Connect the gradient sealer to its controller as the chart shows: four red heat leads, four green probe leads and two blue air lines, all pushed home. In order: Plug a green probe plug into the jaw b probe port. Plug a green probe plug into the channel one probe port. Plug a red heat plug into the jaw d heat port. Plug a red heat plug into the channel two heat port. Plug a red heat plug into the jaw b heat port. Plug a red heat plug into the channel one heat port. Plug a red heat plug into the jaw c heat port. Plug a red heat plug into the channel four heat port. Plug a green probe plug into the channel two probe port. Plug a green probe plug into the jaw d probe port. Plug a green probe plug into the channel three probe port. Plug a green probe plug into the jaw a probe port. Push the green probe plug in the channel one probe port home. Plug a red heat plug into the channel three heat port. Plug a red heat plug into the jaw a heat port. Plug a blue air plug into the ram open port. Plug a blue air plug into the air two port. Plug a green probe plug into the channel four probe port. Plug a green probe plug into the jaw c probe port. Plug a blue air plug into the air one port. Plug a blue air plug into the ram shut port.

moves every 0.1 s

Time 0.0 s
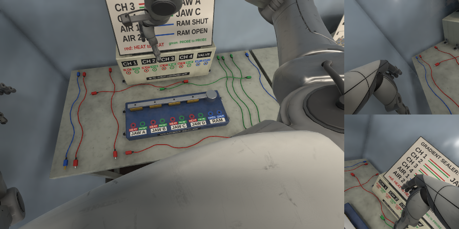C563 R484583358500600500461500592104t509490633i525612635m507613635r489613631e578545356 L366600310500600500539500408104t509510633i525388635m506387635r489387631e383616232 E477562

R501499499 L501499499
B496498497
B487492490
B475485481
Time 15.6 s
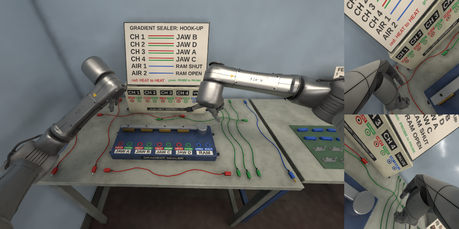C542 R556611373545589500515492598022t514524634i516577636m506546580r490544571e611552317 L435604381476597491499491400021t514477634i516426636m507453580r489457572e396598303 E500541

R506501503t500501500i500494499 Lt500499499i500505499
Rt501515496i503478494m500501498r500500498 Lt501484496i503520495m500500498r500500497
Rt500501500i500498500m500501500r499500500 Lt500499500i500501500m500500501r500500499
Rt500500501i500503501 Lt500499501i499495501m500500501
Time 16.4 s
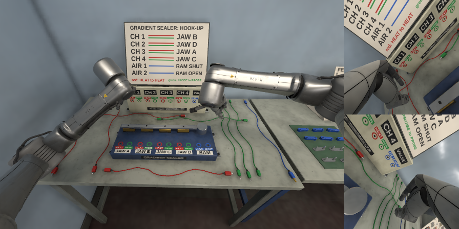C542 R563612377551586500513493599012t515531634i517570635m506547581r489544572e612550317 L442605384470595495496493400014t515471634i517428635m507453581r489457571e400597307 E500541

R538507519496497493500 L540508512504503507500
R542507520497497494500t500499500 L543511512503503506500
R542507519497497495500 L543513511503503505500
R541507518498498496500 L541515510503502504500
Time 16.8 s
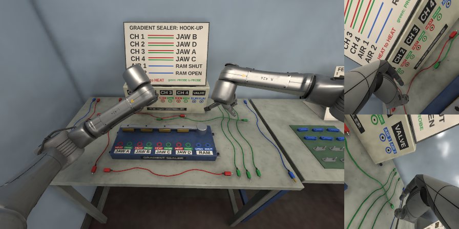C542 R578615384558581497509497600014t515529635i517572635m506547580r489544571e617548313 L457609390462592500493497400014t515471634i517428635m507453581r489457571e413597313 E500541

R540509517499498496500 L540517509502502504500
R540512517499498496500 L540520509502502503500e531499509
R539515517499498497500 L539524509502502503500
R535518515499499498500e506515495 L533525508502501502500
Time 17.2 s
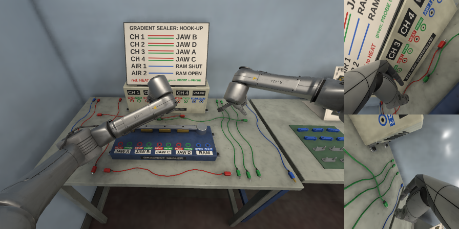C542 R598622393563578496506500600014t515529635i517572635m506547580r489544571e621550310 L476620395456590503490498400014t515471634i517428635m507453581r489457571e426598317 E500541

R529521511500499498500e503517497 L527527506502501501500
R520523507 L519527504
R510522504 L510526501
R504517501 L504519500
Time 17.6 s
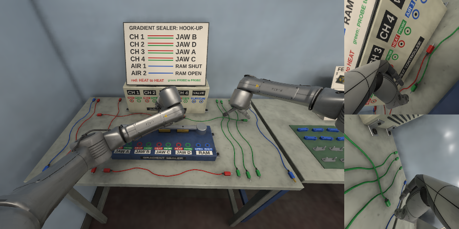C542 R606632397564577496506500600014t515529635i517572635m506547580r489544571e622556309 L484631397455589504490499401014t515471634i517428635m507453581r489457571e435601316 E500541

R500507500 L500509499
hold
L499498498500500500500
L499498499
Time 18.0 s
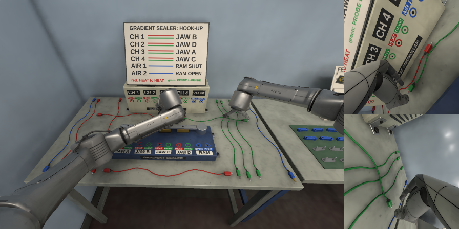C542 R606633397564577497505500600014t515529635i517572635m506547580r489544571e622557309 L484633397455589504490500401014t515471634i517428635m507453581r489457571e435602315 E500541

hold
hold
hold
R498497498 L498498498
hold
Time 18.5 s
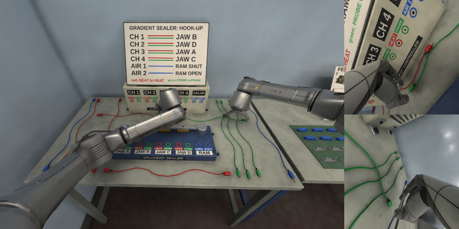C542 R606633397564577497505500600014t515529635i517572635m506547580r489544571e622557309 L484632397455589504490499401014t515471634i517428635m507453581r489457571e435602315 E500541

R499498498
hold
hold
R499506499 L499507499
R498514500499500499500 L498514500501499500500
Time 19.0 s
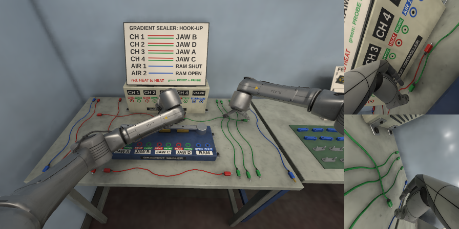C542 R606634397564577497505500600014t515529635i517572635m506547580r489544571e621558309 L484634397455589504490499401014t515471634i517428635m507453581r489457571e435602315 E500541

R498516500 L498516500
R499514500500501500500 L499514500500499500500
R499510499 L499511498500499500500
R499507498 L499507498
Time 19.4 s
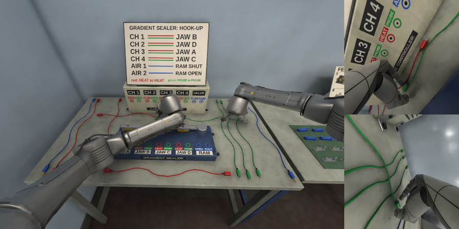C542 R606641397564577495506501600014t515529635i517572635m506547580r489544571e619561310 L484640397455589504492500400014t515471634i517428635m507453581r489457571e436605314 E500541

R499504498 L499503499
R499502499 L499500499
R499501499
hold
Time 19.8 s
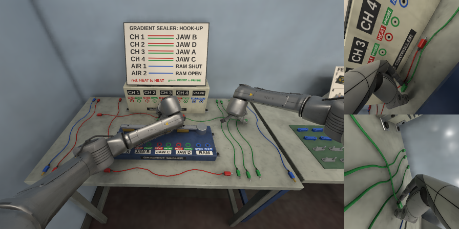C542 R606642397564576496506500600014t515529635i516571635m507547580r489544571e619562311 L484641397455589504492500400014t515471634i517428635m507453581r489457571e436605314 E500541

hold
Ri500502500
L499499499
L499499497
L499499495500499500500
L499499495
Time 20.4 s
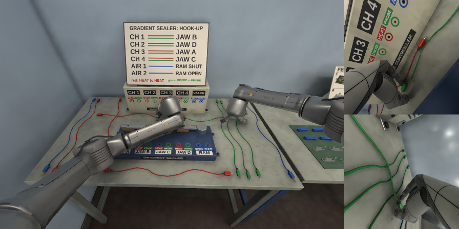C542 R606642397564576496506500600014t515529634i516571635m507547580r489544571e619562311 L484641396455589504492500400014t515471634i517428635m507453581r489457571e436606313 E500541

Ri500502501 L499500496500499500500
Ri500503501 L499500496500498500500
L499499495
L499499495500499500500
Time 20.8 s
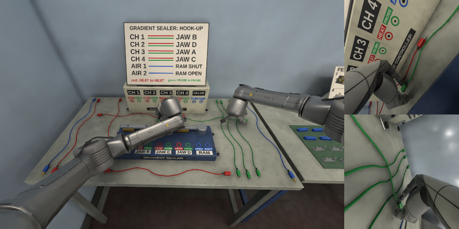C542 R606642397564576496506500600014t515529635i516571635m507547580r489544571e619562311 L484641395455589503494500400014t515471634i517428635m507453581r489457571e436607313 E500541

L499500496
hold
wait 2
Ri500504501
Rt501504500i500498501 L499499501t501495500i500502500
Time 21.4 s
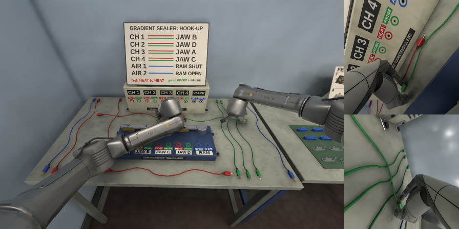C542 R606642397564576496506500600014t515529635i516571635m507547580r489544571e619562311 L484641394455589503495500400014t515471634i517428635m507453581r489457571e436607313 E500541

R500499499t501506500i500496500 L500500504t501494500i500504500
Rt501506500i501494500 L501500505t501494500
Rt501505500i501492500 Lt501495500i500504500
Rt501505500 Lt501496500i500504500
